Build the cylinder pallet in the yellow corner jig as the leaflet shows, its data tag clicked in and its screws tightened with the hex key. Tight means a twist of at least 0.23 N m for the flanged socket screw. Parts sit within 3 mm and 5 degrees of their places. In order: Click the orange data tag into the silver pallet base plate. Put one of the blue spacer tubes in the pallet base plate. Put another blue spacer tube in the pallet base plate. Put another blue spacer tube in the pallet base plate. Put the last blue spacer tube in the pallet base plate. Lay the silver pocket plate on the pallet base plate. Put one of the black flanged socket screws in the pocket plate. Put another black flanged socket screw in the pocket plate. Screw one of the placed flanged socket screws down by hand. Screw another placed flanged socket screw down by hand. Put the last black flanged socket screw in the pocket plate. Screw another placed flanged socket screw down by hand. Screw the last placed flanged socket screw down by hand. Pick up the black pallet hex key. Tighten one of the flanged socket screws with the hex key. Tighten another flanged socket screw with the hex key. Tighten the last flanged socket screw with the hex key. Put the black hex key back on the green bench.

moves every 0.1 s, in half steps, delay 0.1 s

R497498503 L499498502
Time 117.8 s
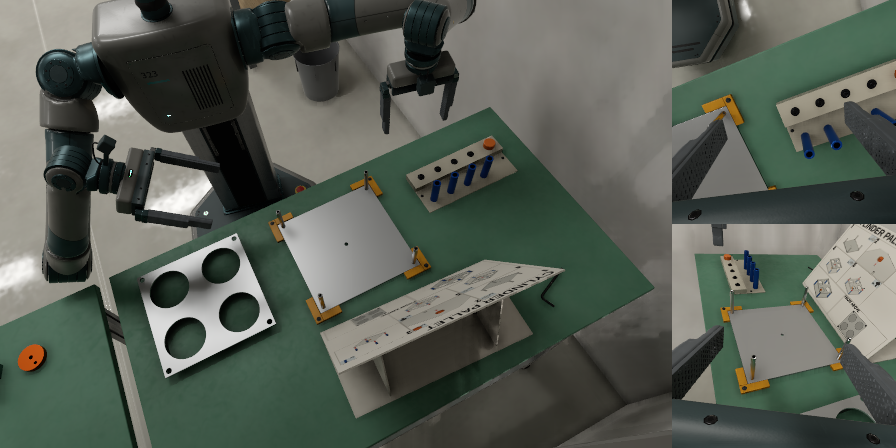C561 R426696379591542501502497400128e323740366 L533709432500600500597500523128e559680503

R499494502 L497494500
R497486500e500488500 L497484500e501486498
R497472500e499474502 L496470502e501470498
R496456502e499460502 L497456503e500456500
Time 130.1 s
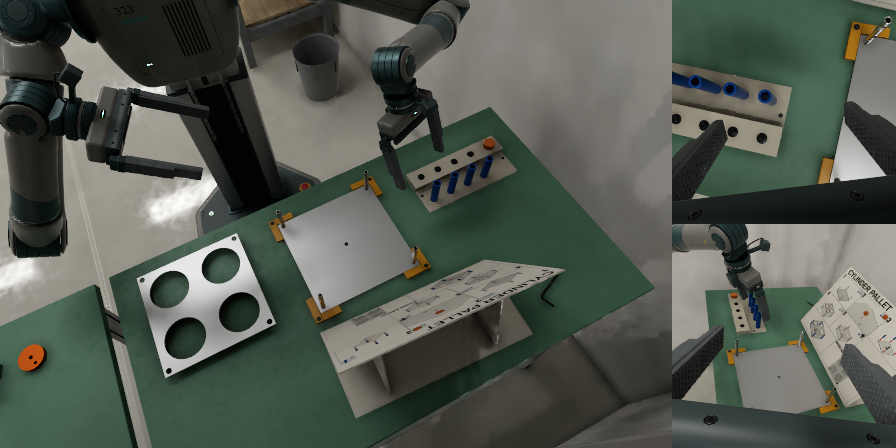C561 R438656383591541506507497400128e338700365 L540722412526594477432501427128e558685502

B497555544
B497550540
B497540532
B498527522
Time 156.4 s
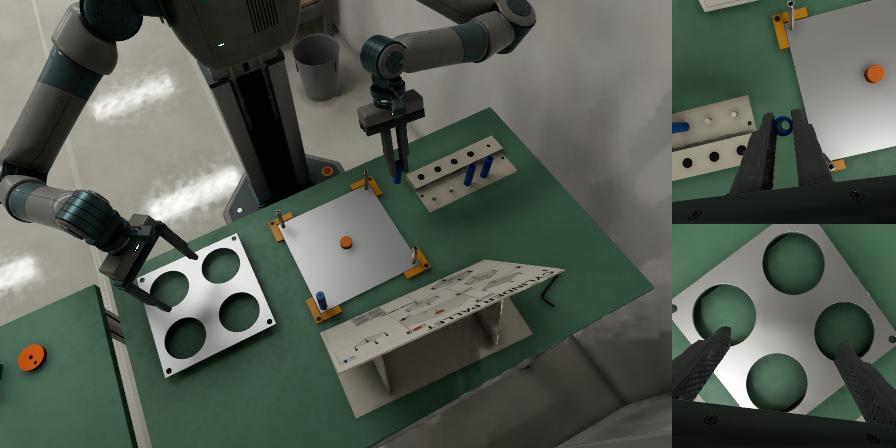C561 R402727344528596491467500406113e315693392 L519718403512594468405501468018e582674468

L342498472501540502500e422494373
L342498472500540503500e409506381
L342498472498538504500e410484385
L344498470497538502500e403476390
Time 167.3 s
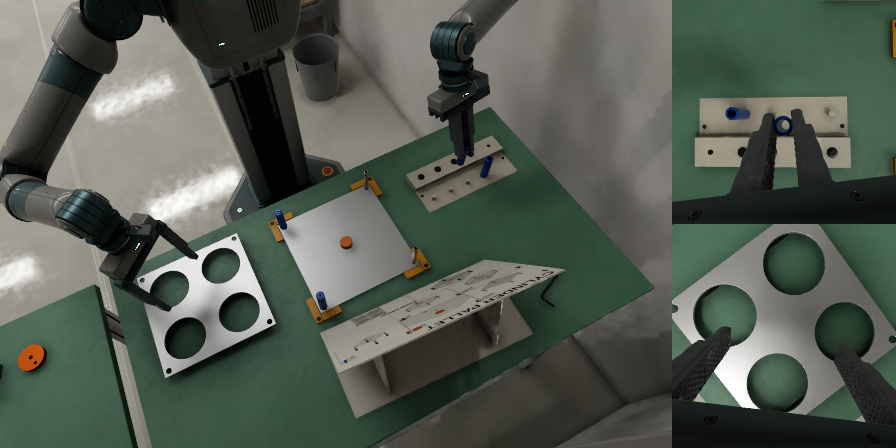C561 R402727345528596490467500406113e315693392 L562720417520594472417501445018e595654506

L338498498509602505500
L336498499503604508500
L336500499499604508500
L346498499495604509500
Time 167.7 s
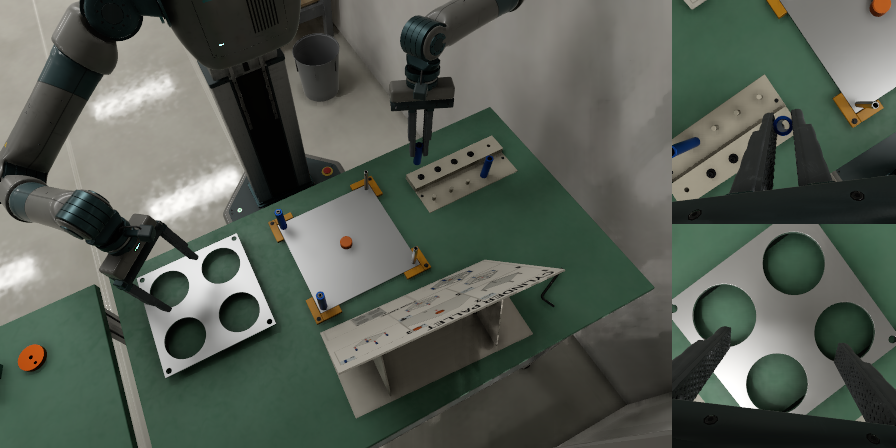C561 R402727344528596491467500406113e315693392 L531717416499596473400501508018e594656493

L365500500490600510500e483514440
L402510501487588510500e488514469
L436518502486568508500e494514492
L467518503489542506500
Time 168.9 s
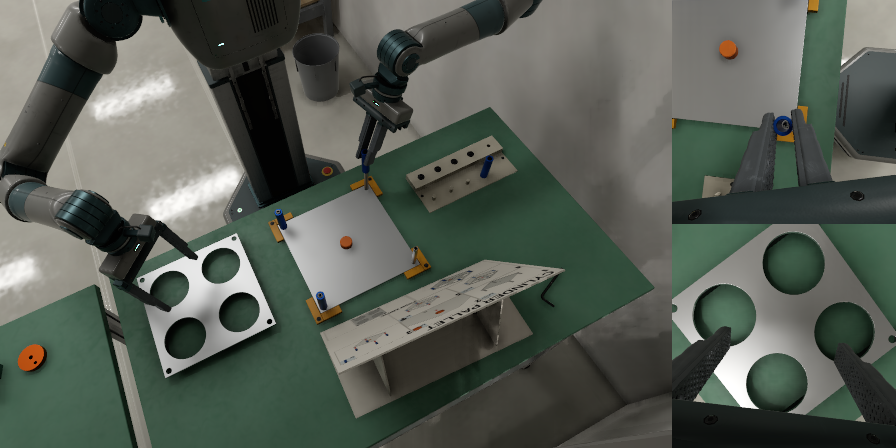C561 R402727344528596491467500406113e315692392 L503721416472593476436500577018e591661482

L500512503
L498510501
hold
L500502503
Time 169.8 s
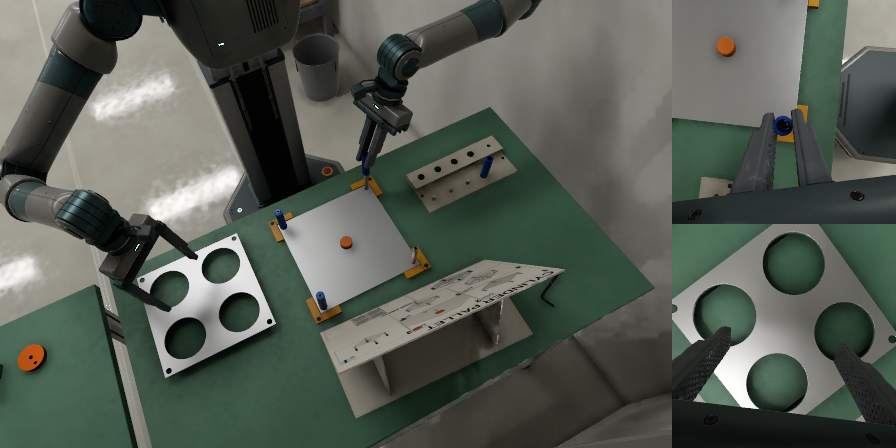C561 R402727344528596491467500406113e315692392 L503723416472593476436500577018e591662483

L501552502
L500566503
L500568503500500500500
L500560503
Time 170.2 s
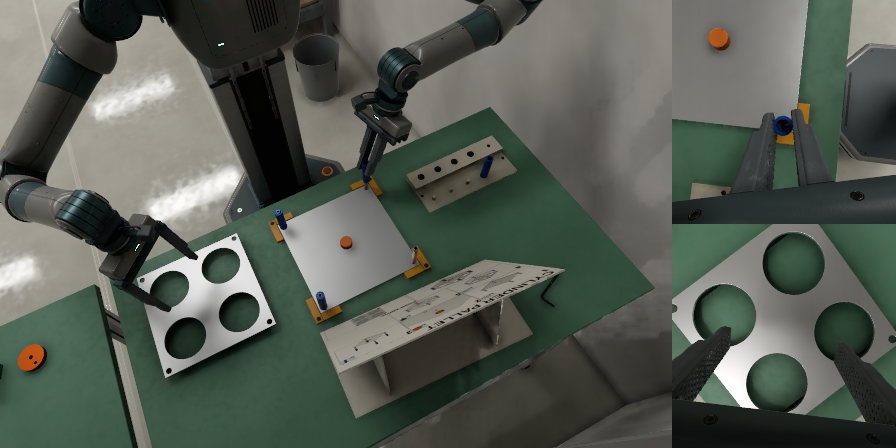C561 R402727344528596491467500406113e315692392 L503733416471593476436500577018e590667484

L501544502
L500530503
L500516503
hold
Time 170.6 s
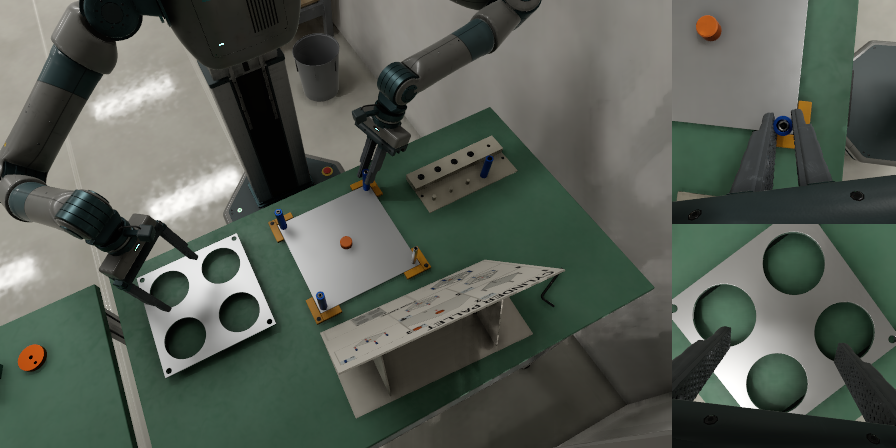C561 R402727344528596491467500406113e315692392 L503741416471593476436500577018e589672485

hold
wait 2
L501500502500500500521
hold
hold
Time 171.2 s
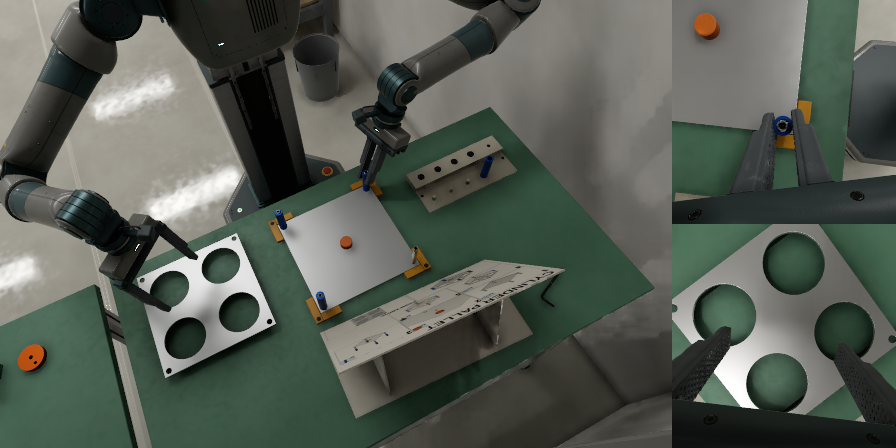C561 R402727344528596491467500406113e315692392 L503741416471593476436500577026e588673486

hold
L500494503e501492494
L502480506e505482496
L510460510
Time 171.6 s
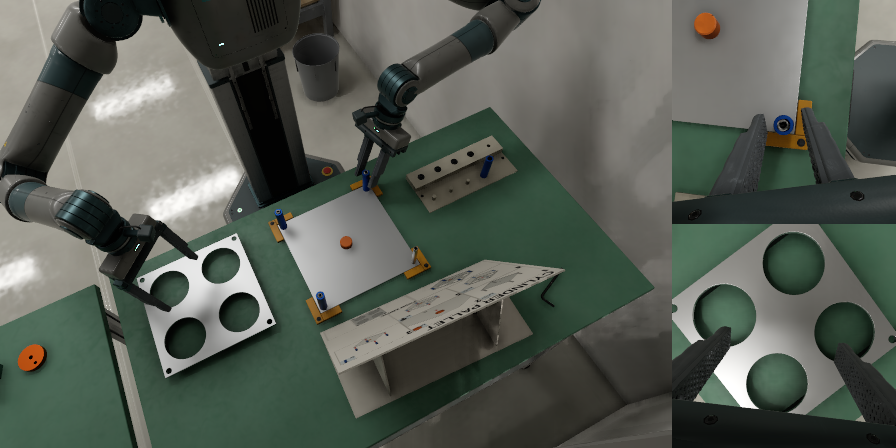C561 R402727344528596491467500406113e315692392 L503741416471593476436500577039e588672486

L524432517
L542414521500498500500
L580424524506480498500
L617450525510458497500
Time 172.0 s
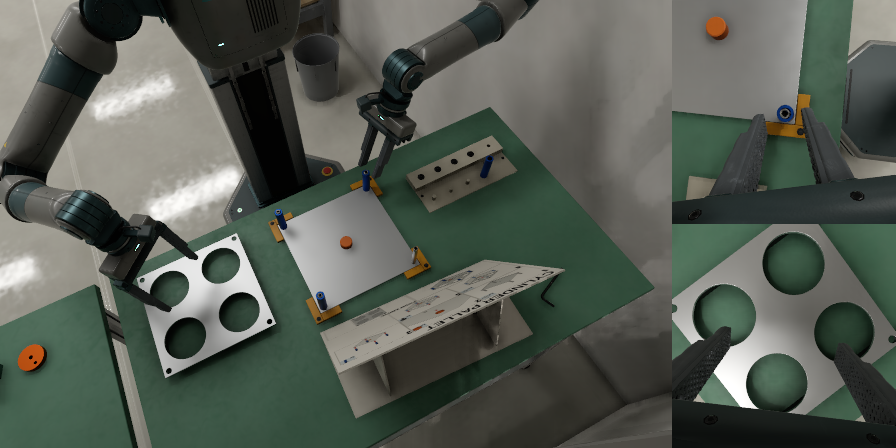C561 R402727344528595491467500406113e315693392 L507732418472593476435500576039e591665489

L644478524513430494500e519450592
L655492523515410493500
L660498522514398492500
L661500520508392491500
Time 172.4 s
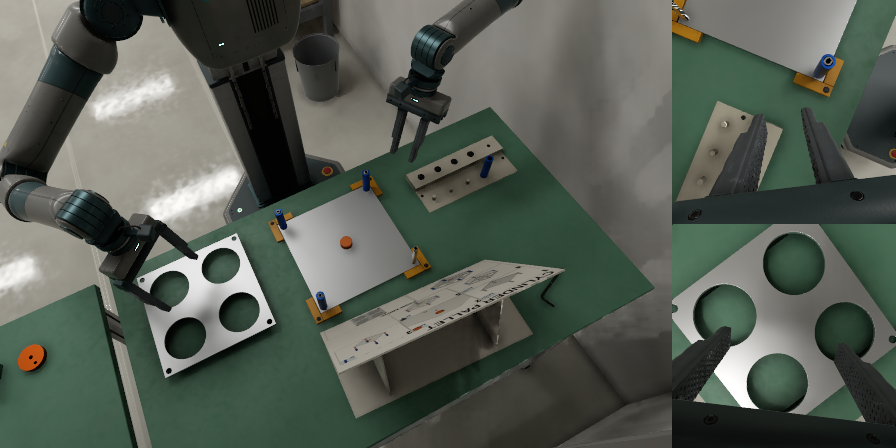C561 R402727345528595491467500406113e315693392 L530725422483595474412498548039e595656505

L661500520503390490500
L659500520497390490500
L648508516491390492500
L630520512485394491500e497500525
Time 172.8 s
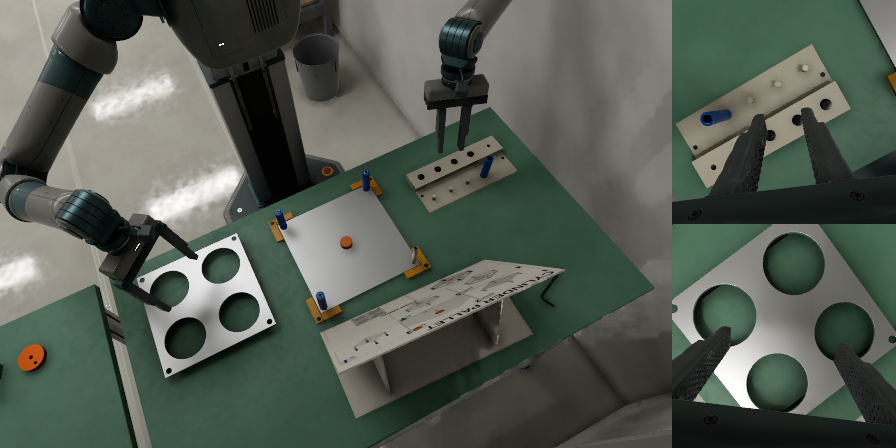C561 R402727344528595491467500406113e315693392 L559725425505596474401501484039e595652517

L592530504484408492500
L556534497484428492500
L523526494491458495500
L508512497495480497500
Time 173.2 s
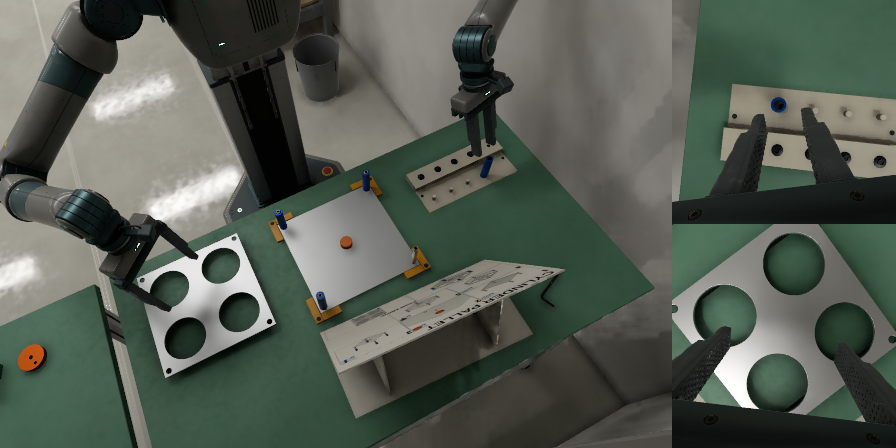C561 R402727345528596490467500406113e315693392 L576729427522594474423501436039e595654520

hold
hold
hold
L502510499
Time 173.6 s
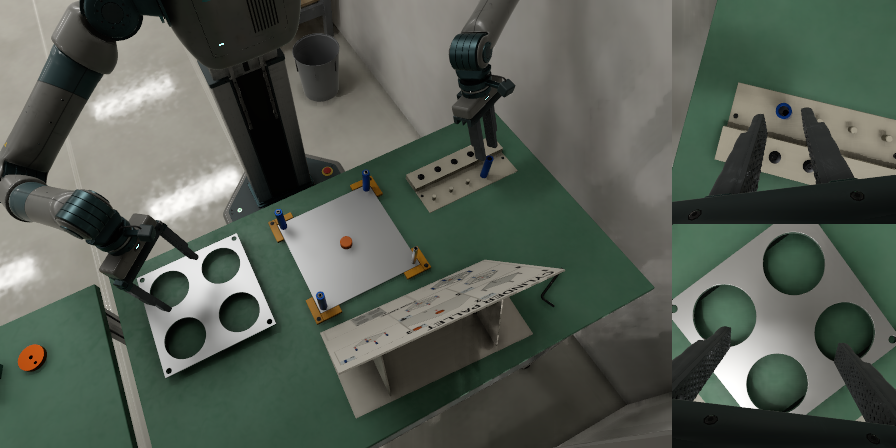C561 R402727344528596491467500406113e315693392 L578732426528593475433500426039e595655519

L506524495
L509538493
L513546490
L513542490
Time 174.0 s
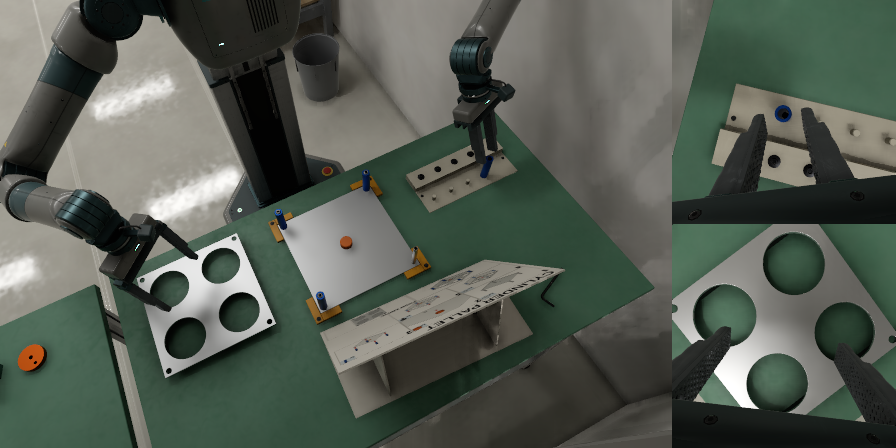C561 R402727344528596491467500406113e315693392 L579735425528593475433500426039e595657518

L509534493
L505520496
hold
hold
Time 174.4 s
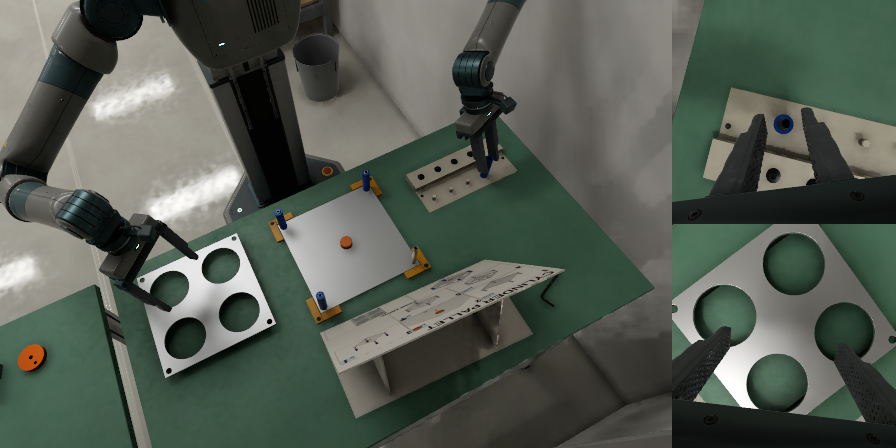C561 R402727344528596491467500406113e315693392 L581742423528593475433500426039e594659517

L498498501
L498498501500502500462
hold
hold
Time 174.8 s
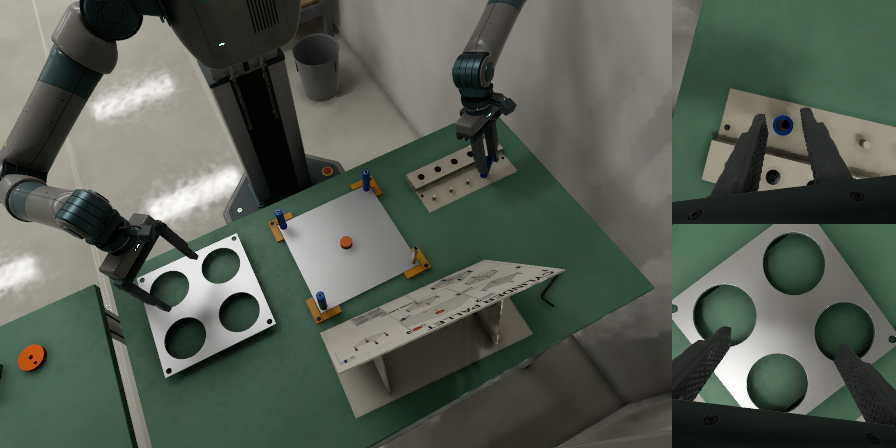C561 R402727344528596491467500406113e315693392 L581742423527593474432500427021e594660517

hold
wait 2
L498478501
L498456501
L497422500
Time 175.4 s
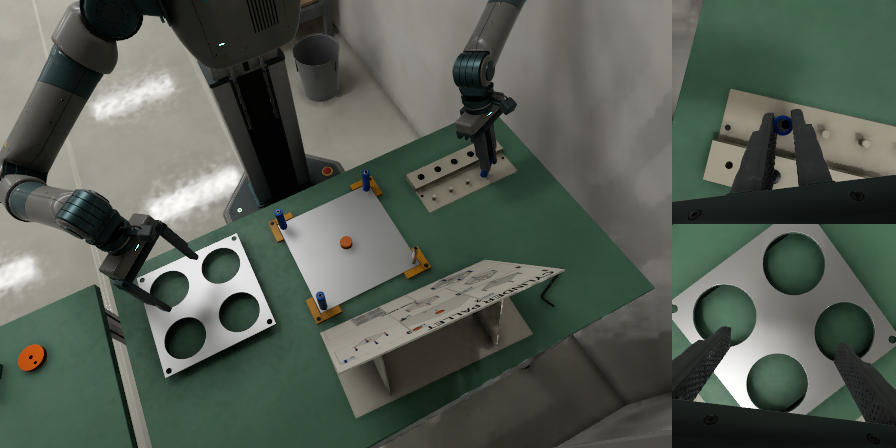C561 R402727344528596491467500406113e315693392 L581741423527593474432500427018e594659517

L492398493e508460494
L472390471500504500500e507468464
L450398443502510499500
L423432413503520500500
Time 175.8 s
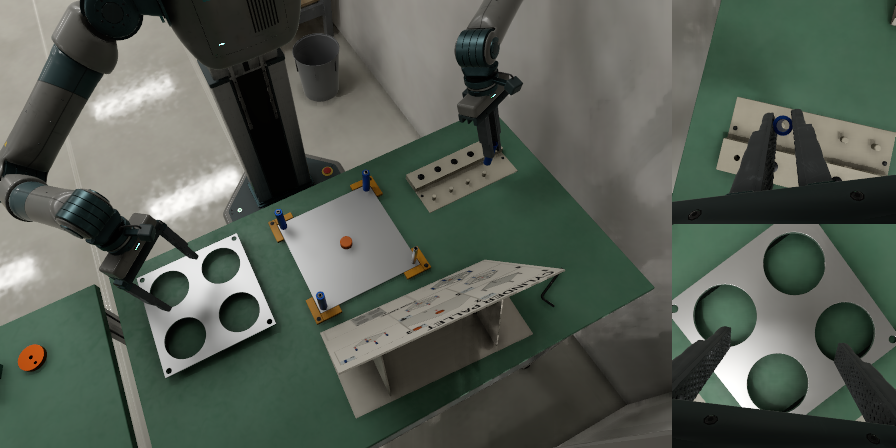C561 R402727345528596490467500406113e315693392 L579724420527593474431499428018e595654516

L410466393503526500500
L401490384501528502500e484526360
L399496381500530500500e475524359
L397496383498530501500e468518362
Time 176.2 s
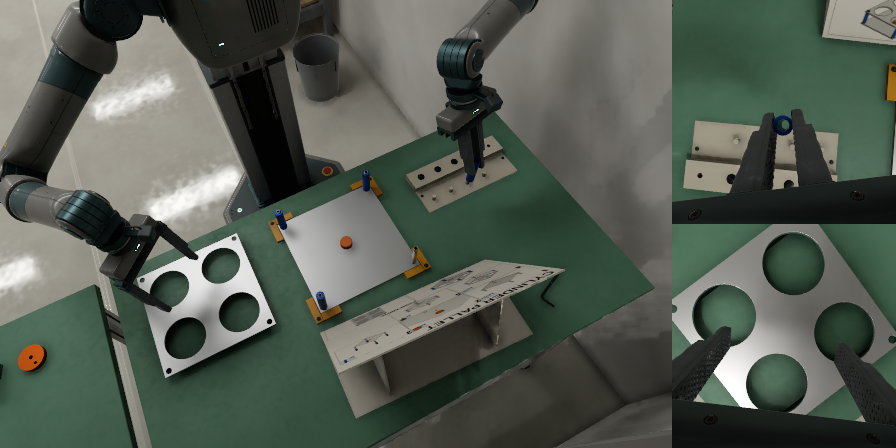C561 R402728344528596491467500406113e315693392 L563718401522593472421500439018e594656495

L398496384498530501500e459514364
L398496384498530501500e454512371
L400498386497530500500e448510376
L406498394497530500500
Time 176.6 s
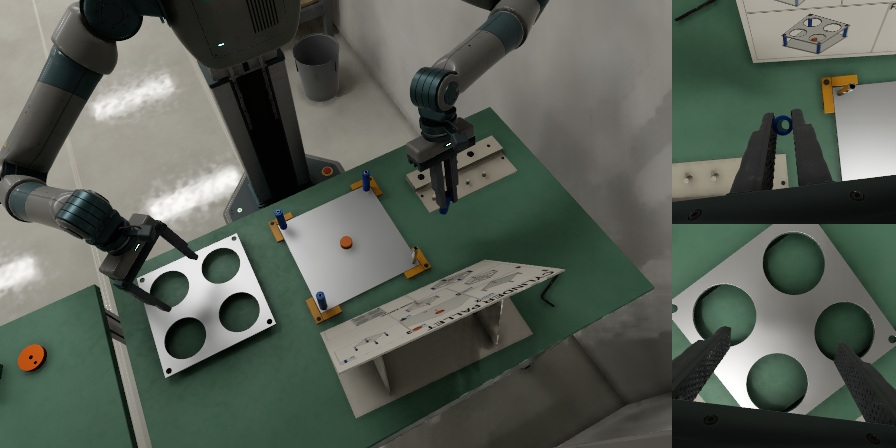C561 R402727344528596491467500406113e315693392 L545718380516593468411500454018e588659471

L417500405497528500500
L438508432496524501500
L462518459496520501500
L484516482
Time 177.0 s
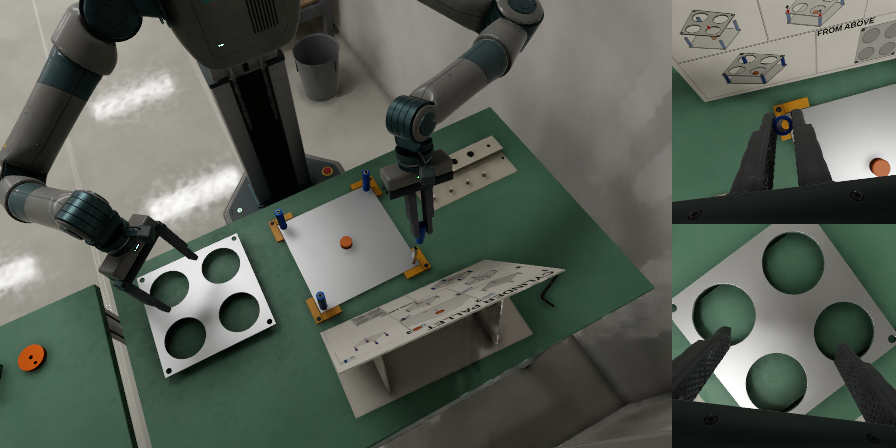C561 R401728344528596491467500406113e315693392 L532718365512593466405500468018e579660453

L496508495
hold
hold
hold
hold
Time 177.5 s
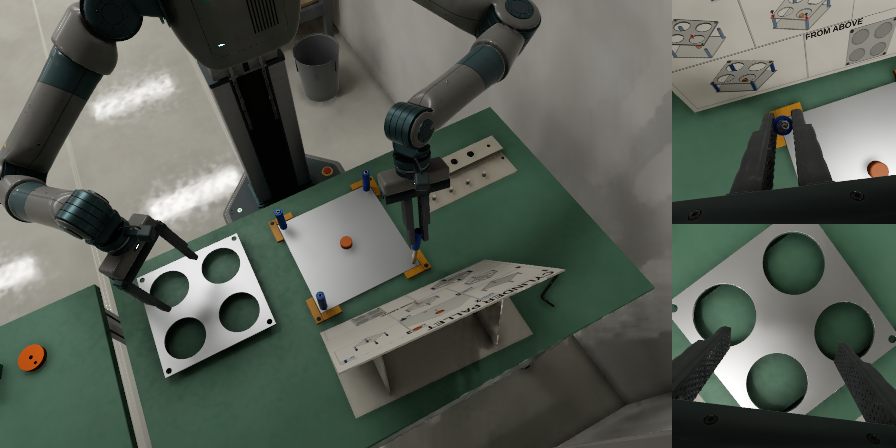C561 R401727344528596491467500406113e314693392 L530721362510593464404499473018e578662452

L501498504
L502498506
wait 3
L501502502
L502504503
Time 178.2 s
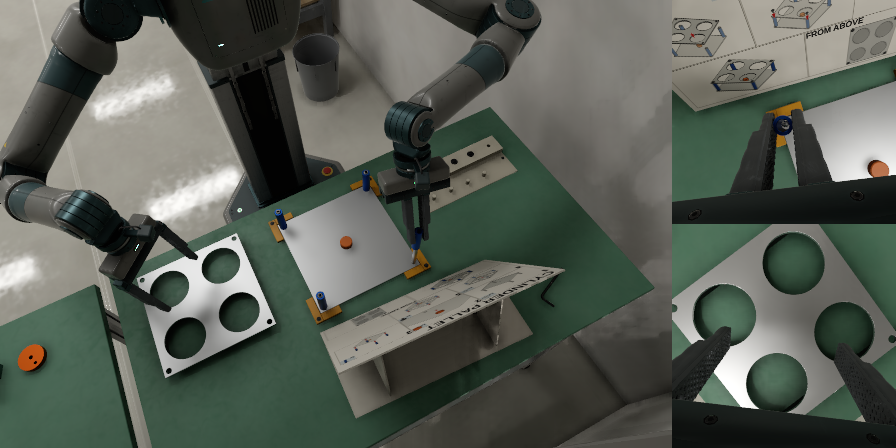C561 R401727344528595491467500406113e314693392 L530721363510593464404499473018e578662452

L502508503
L502508503
L501510502
L501510502
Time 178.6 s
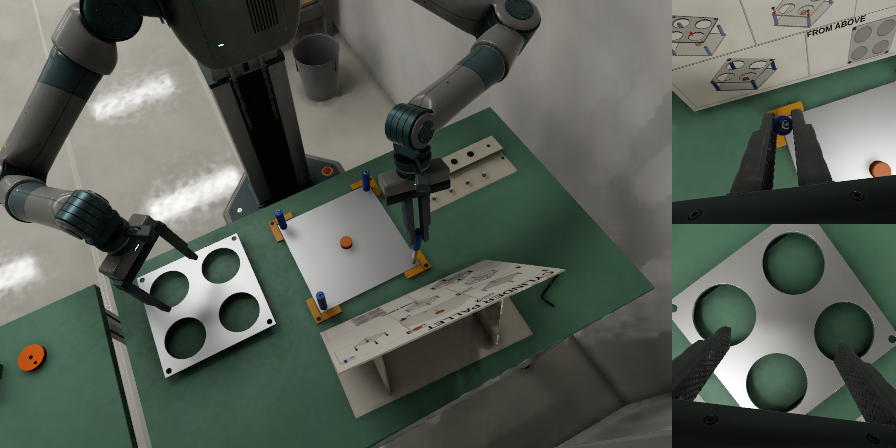C561 R402727344528595491467500406113e314693392 L531722363510593464404499473018e578662453

L500508503
hold
hold
hold
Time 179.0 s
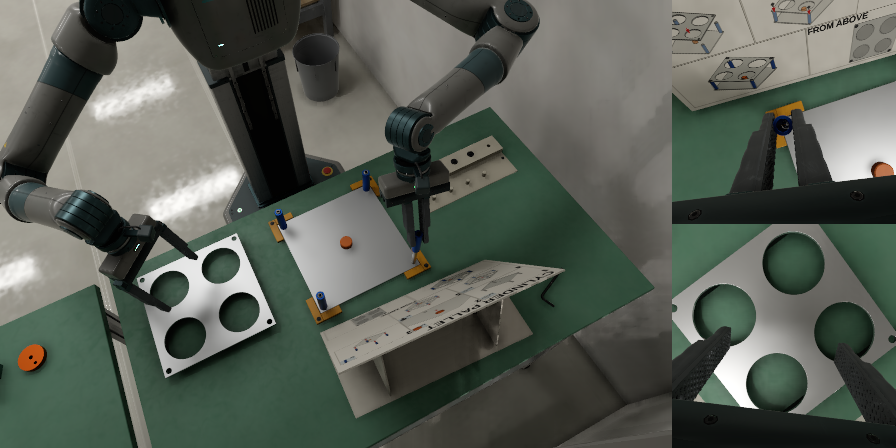C561 R402727344528595491467500406113e314693392 L531724363510593464404499473018e578663453

R506514501 L500512503
R512534499 L500528503499500498500
R518562496 L500552503
R522580493 L501566502
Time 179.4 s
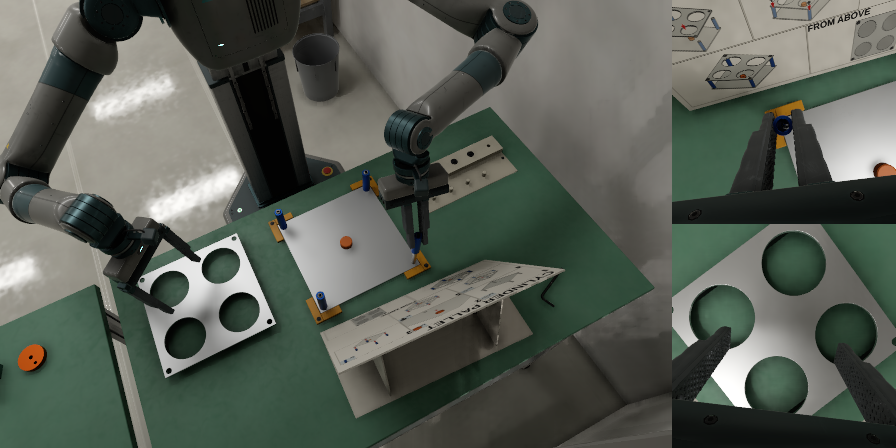C561 R403731344528595491467500406113e315694393 L530727363510593464404500473018e578665453

R525586493 L501568502
R523582494 L500558503
R519566495e528538513 L500544503
R516550498 L501532504
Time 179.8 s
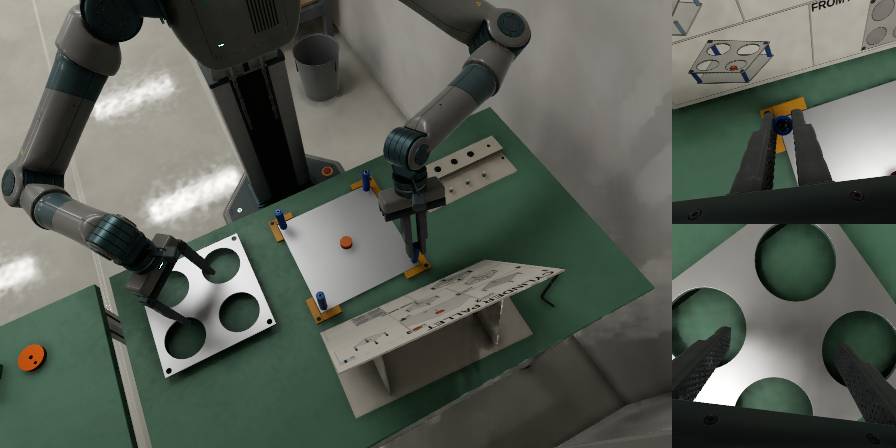C561 R407746342528596491467501405113e319700395 L531739363510593464404500473018e576671454

R508528501
L500506503
R501500502
hold
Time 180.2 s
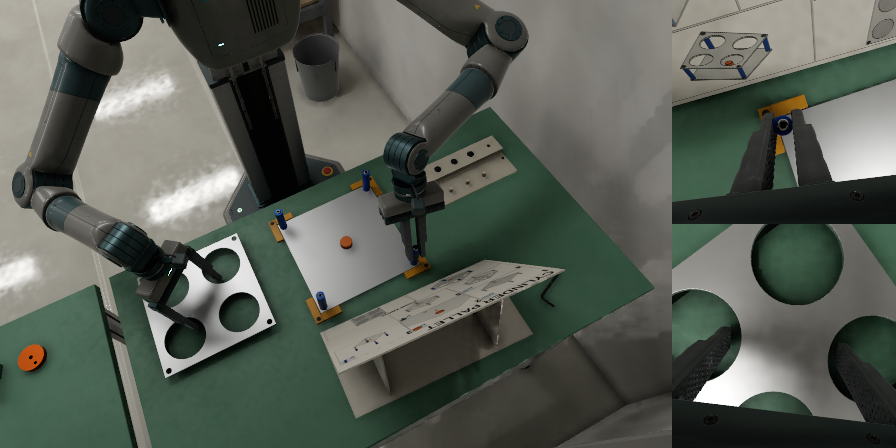C561 R408751342528596491467500406113e322704397 L531742363510592463404500473018e576673455

R501496502498500501460
R501496502500500500460
R501498502500500500460
R500498503500500500490
R500498503500500500490
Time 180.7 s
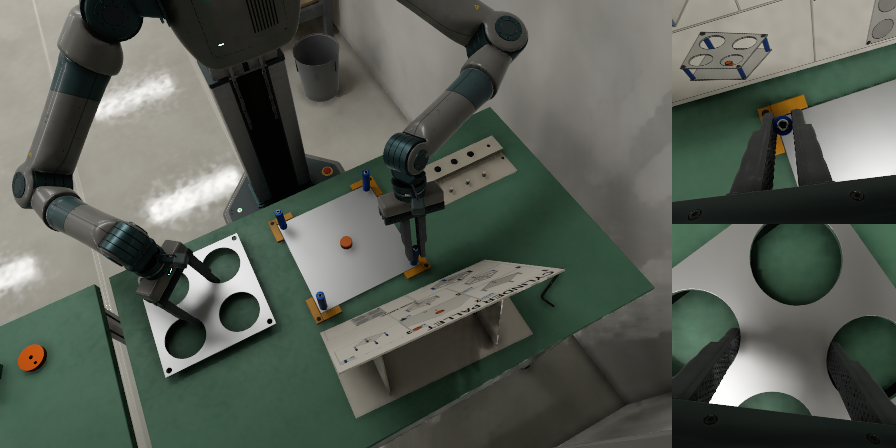C561 R408751342528596490467500406093e322704397 L531742363510592463404500473018e575673455

R500498503500500500490
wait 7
R498498501
hold
hold
R500480503 L500500503500500500519
R500458503 L500496503
R501422502 L500478503
R507394505 L501454504500500500497e507470492
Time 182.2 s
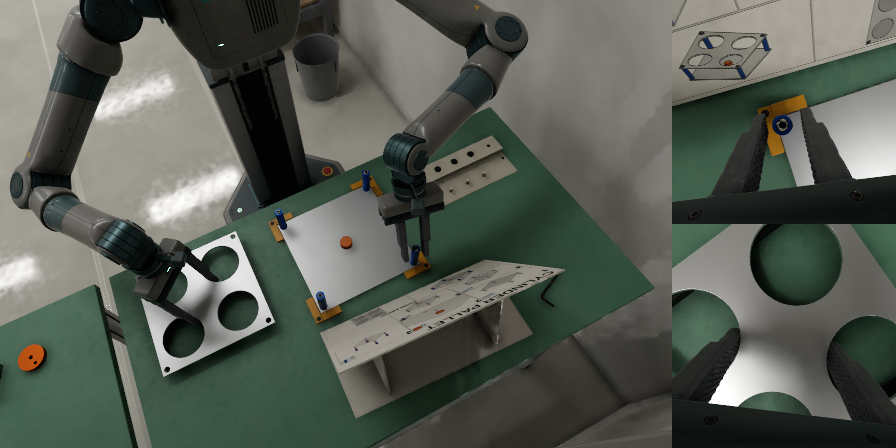C561 R408748342528596491467500406093e321703396 L530742363510593464404500473037e575673455

R532390515 L506422513503500500500
R561406528 L515406529507498502496
R591440541e565496441 L539426569512494506500
R612468549e577500442 L561464607515492506497
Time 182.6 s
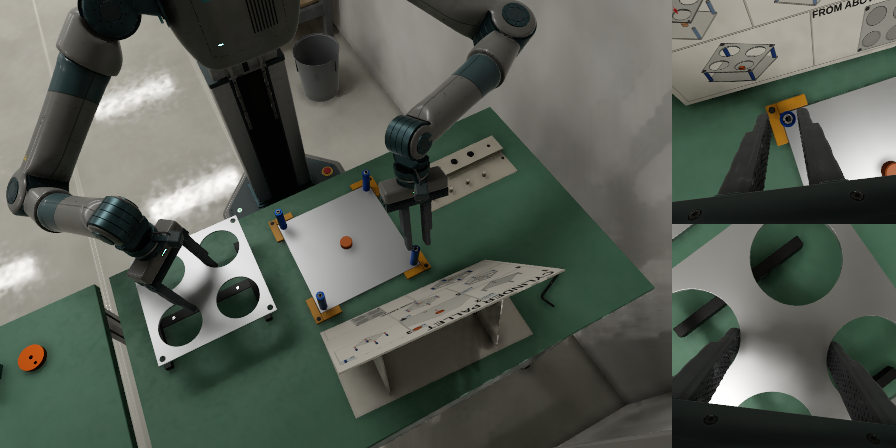C561 R414731344527596490467500406093e325699389 L532729365510593466404500472030e578666454

R621486553e582498443 L578494634516492508500
R623492556e593506450 L583504644516492508496
R620494555e596502450 L582506646517492509500
R619494554e600496452 L581506645518492506500
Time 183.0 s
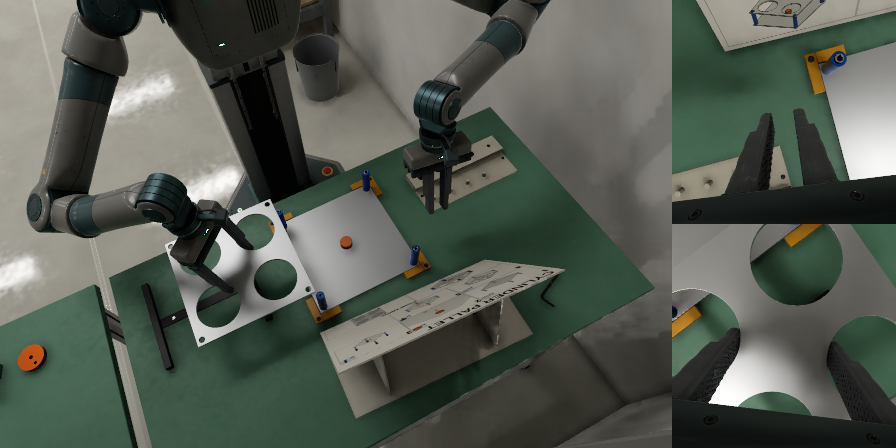C561 R435729353527596490467500406093e339699379 L545727387507596475405499468023e587662471

R619494554e601486451 L581506645518492506500
R618494552e609494460 L580508643518492506500
R619494554e612492465 L579518642518492506500
R619494554e616490469 L575532637518492506500
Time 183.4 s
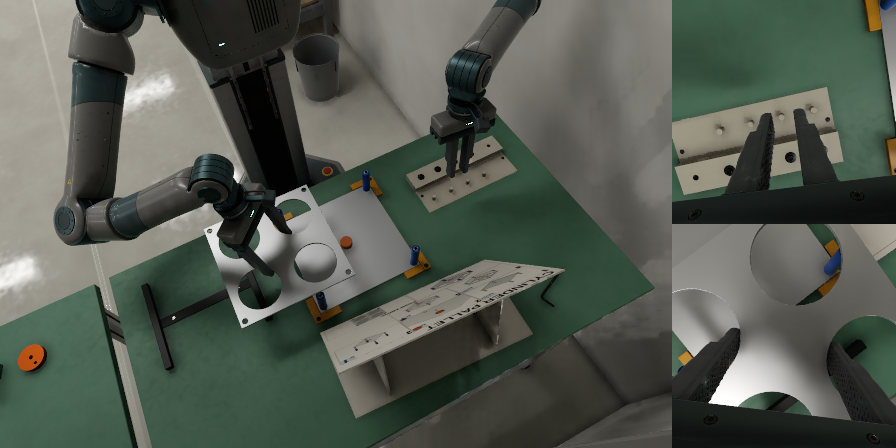C561 R456730362527596490467500406093e358698371 L559728413504599485407498463023e594657496

R619494554e619490477 L567550623519492505500
R615494552e617480477 L556562606519492505500
R611496550e614482486 L539558579517492505500
R602496545e604488497 L525546554512494503500
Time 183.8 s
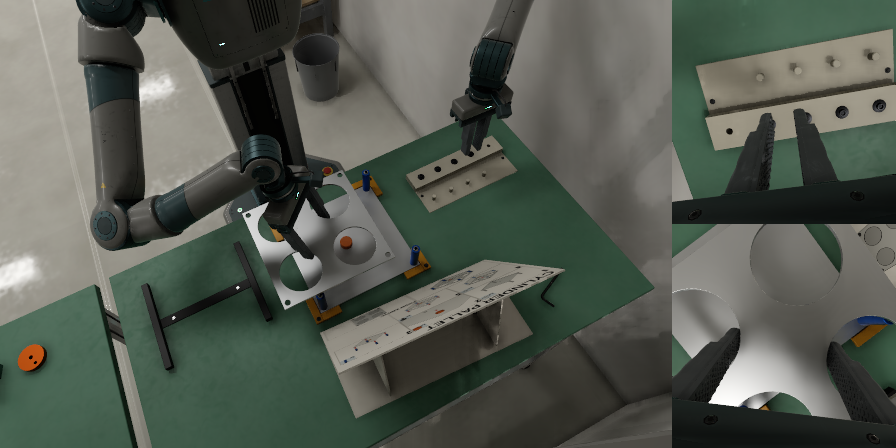C561 R475730371527596490467500406093e379697366 L570736432502600494409499459023e595654515

R573508534 L512524528
R543516522 L503510513
R516516510 L498500504
hold
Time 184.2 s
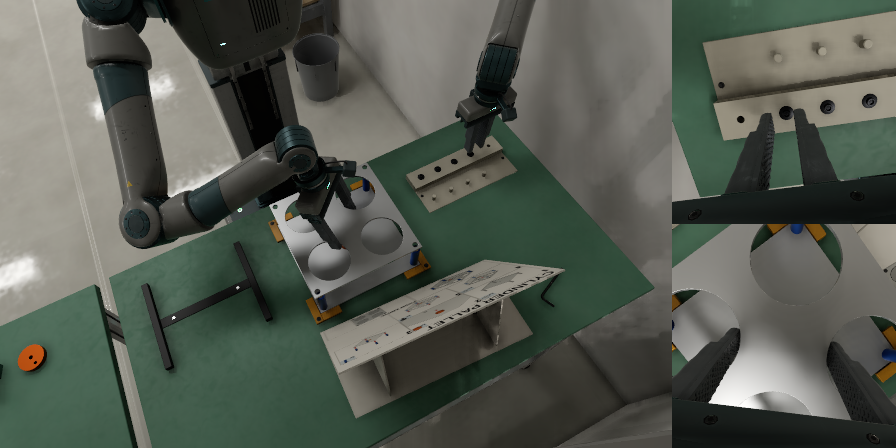C561 R491732377527596490467500406093e394696366 L574742439500600500410500457023e595654519

R497498500
hold
hold
hold
hold
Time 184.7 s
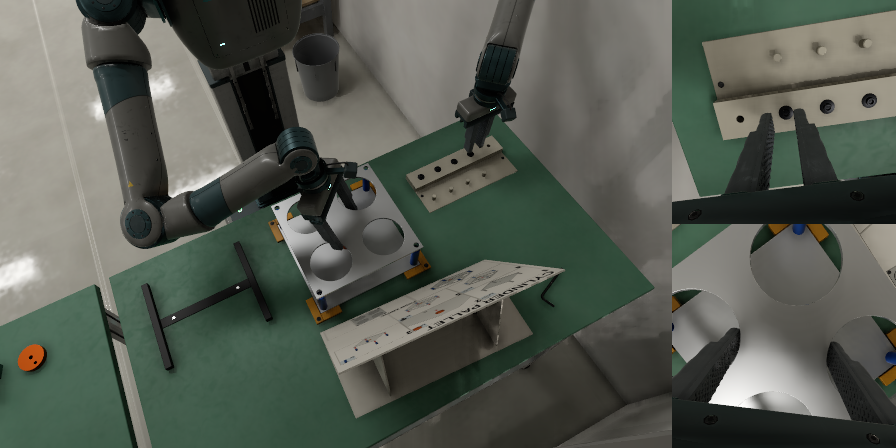C561 R491733377527596490467500406093e394697367 L574742439500600500410500456023e595654519

R494494499 L494496499
hold
L494496499
hold
R497496502
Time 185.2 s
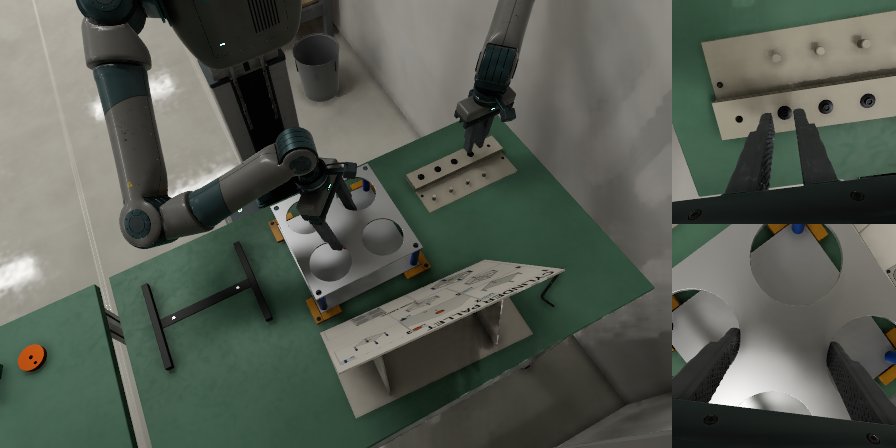C561 R491733377527596490467500406093e394697367 L574742438500600500410500456023e595655518

hold
L497500500500500500494
R496498501 L497510500
R497502500499500498500 L496524501
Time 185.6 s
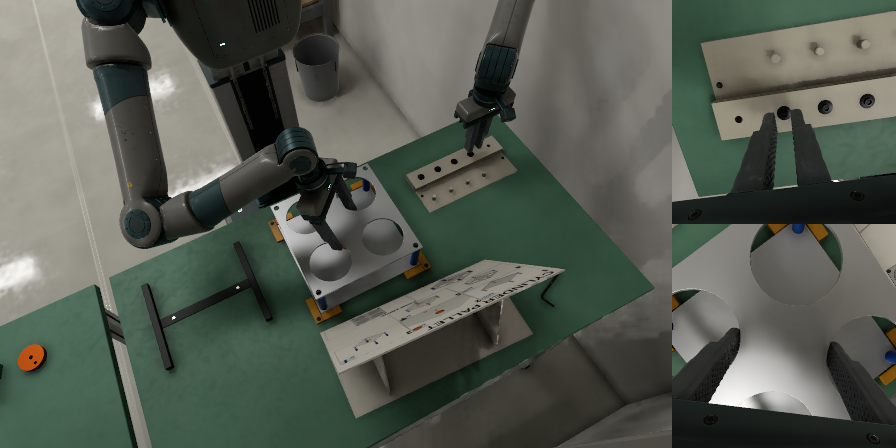C561 R491733377528596490467500406093e394697367 L573742438500600500410500456017e595655518

R497506500 L497532502
R497508500 L497530502
R498506501 L498520501
R498504501
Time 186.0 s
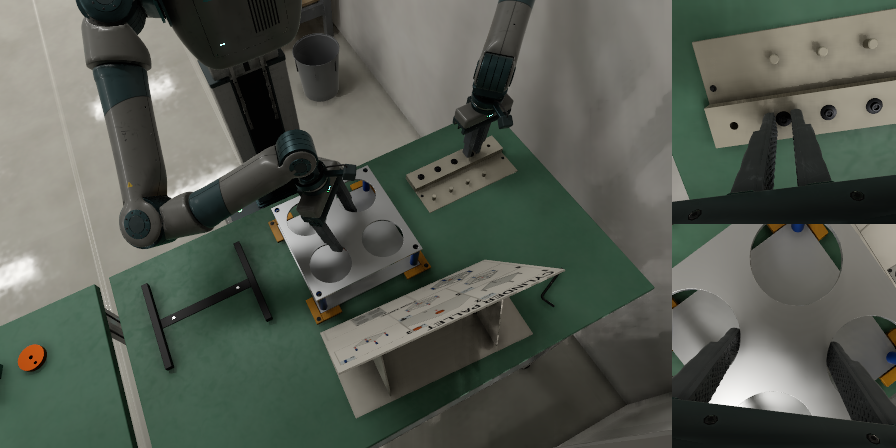C561 R491735377528596490467500406093e393698367 L573748438500600500410500457017e595657517

R497504502
hold
hold
L497496502500500500484
